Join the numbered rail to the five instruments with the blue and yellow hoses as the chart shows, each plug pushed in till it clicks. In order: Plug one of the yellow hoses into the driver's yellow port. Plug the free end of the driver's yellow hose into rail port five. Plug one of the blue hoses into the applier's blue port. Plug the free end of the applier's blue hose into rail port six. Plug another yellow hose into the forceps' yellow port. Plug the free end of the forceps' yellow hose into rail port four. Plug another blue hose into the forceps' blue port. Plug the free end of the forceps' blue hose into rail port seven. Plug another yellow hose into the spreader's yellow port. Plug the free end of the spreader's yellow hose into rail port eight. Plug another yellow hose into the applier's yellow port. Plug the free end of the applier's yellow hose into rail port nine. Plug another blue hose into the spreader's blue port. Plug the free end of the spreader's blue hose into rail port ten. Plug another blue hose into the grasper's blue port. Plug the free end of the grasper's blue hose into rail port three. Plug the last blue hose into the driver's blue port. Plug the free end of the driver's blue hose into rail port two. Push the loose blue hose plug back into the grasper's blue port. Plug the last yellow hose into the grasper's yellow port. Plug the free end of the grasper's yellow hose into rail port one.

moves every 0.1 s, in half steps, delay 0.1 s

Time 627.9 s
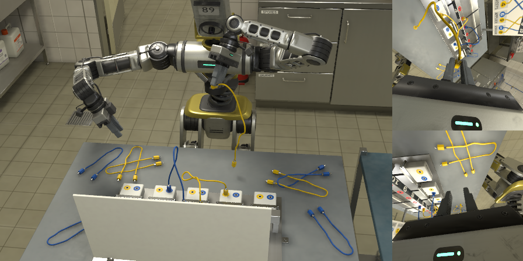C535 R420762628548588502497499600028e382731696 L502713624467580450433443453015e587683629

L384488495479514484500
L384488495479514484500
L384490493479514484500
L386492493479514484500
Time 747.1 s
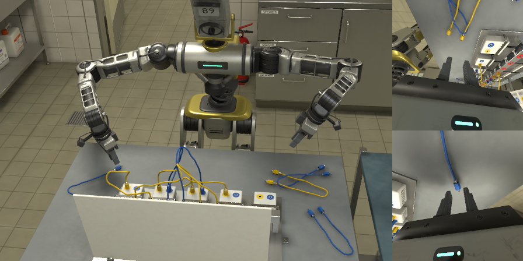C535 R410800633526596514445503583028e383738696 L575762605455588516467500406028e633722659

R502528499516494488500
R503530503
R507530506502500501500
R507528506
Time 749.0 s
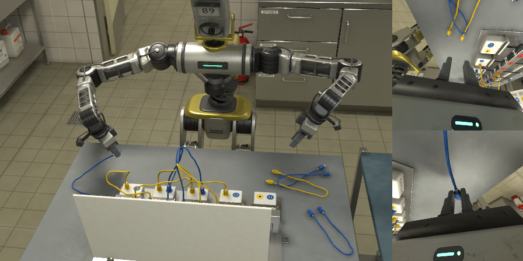C535 R413785635531593521443500582015e383736694 L575762605455588516467500406028e633722659

R513384505
R511384505500500500500
R512386503494496498500e500472485
R512386501488492497500e499462487
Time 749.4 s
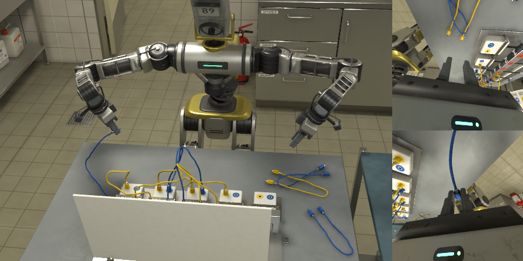C535 R416759636530593519442502581015e383731691 L575762605455588516467500406028e633722659

R511386499476486496500e497456497
R509388496466482495500e497456505 Le498502499
R515398489460478496500e498466506 Le500504500
R523414481456474495500
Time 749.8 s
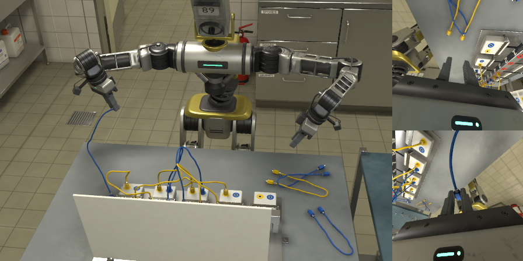C535 R419734635532595501432522570015e382722691 L575762605455588516467500406028e634722659

R530452471453474498500
R531494460450474502500
R526540455451474504500
R520574456450476508500
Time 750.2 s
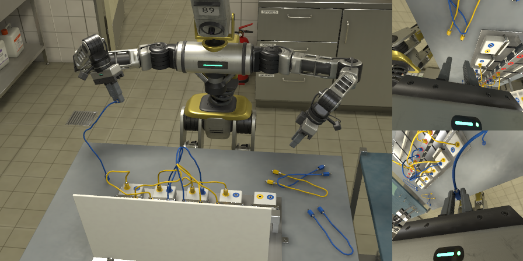C535 R425732627533591474420542543015e381722696 L575762605455588516467500406028e634722659

R512598460449478512500
R503608464449478514500
R499610465450478516500
R498610467449480520500
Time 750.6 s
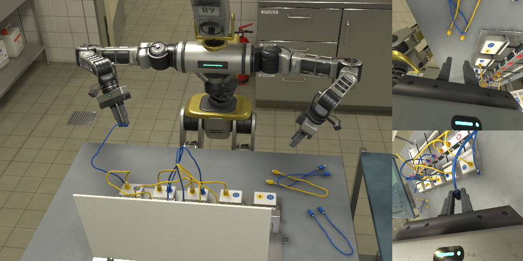C535 R427754618531579447411543511015e381722713 L575762605455588516467500406028e633722659

R500604469453482521500
R499596471455486521500
R503580472462488519500
R509558471471490517500
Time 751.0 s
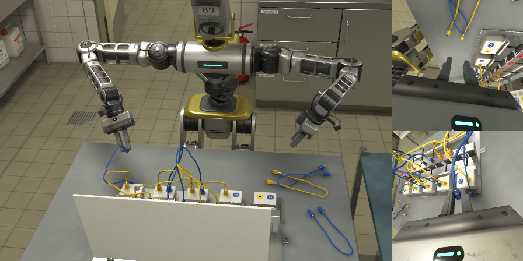C535 R427774611528562427405529488015e381722714 L575762605455588516467500406028e634722659

R510546470475494516500
R510538470476494514500
R511526474481494511500
R512514478487496509500
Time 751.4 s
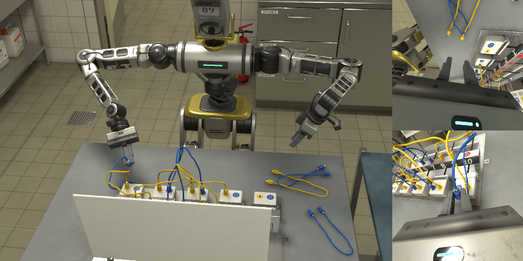C535 R429783604526551418403516480015e381730708 L575762605455588516467500406028e634722659

R510508478490498508500e505540487
R510508476490498506500e508554494
R510510478490500506500e511560499
R508508477490500508500e512558501
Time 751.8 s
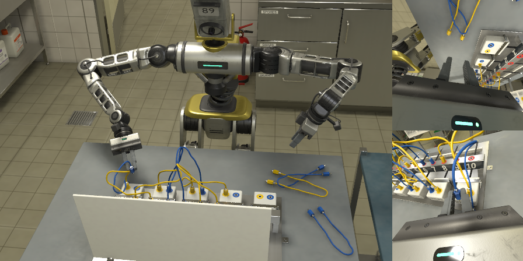C535 R432785599524546415403509478015e383740706 L575762605455588516467500406028e633722659

R508510477490498508500e517558498
R512514468488498507500e525570492
R516518463487500509500e534582488
R513520472492500506500e529562491
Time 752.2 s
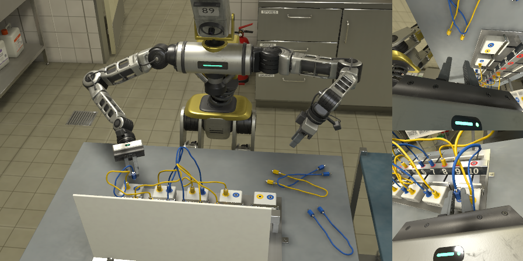C535 R434788593522540411403501476015e388755704 L575762605455588516467500406028e633722659

R507516489e517532498
R502510499e510516503
R500508500e505510503
hold
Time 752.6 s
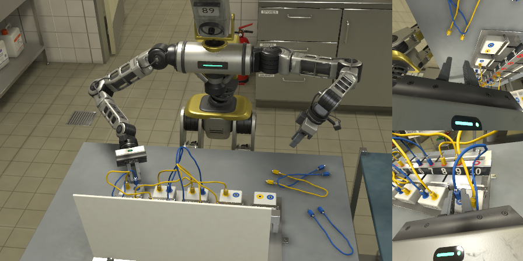C535 R435791591522540411403500476015e391761704 L575762605455588516467500406028e633722659

hold
hold
hold
R500502500
R500504500498500499500
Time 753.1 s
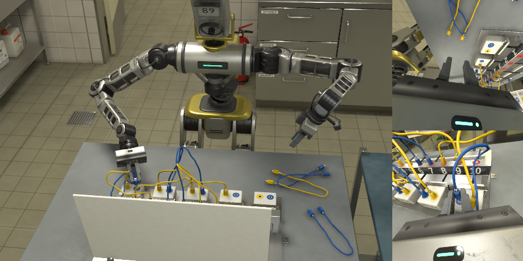C535 R435791591522540411403500476015e391761704 L575762605455588516467500406028e633722659

R501508498e509516506
R501508498498500499500e513520507
R502510501498500499500e511518507
R500512500e509514506
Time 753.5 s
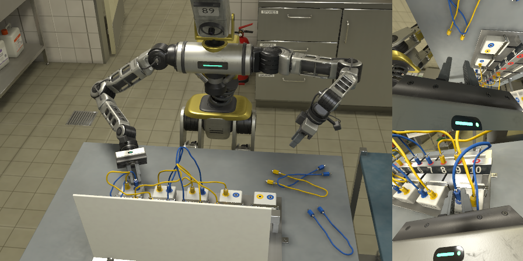C535 R435792591522538410403500476015e393764706 L575762605455588516467500406028e633722659

R500512500e509514504
R500512500e509512504
R499518502e509512504
R499522502502500501500e509512504
